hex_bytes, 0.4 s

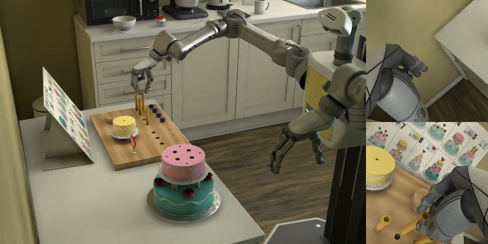R -176 776 1847, 0 100 0, -97 0 -23, 7, tips 17 39 134, 26 63 135, 6 61 135, -11 45 62. L 275 603 981, 0 100 0, 97 0 23, 104, tips 9 10 133, 25 -112 135, 6 -113 135, -11 -113 131. Base. Camera 947, 0 45 89, 100 1 0

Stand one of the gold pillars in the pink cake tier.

AB07B645D80F805741FFF8008008008008008008008008007FF81C7F1800800800800800800000800800800800800800800800800800800800800800800
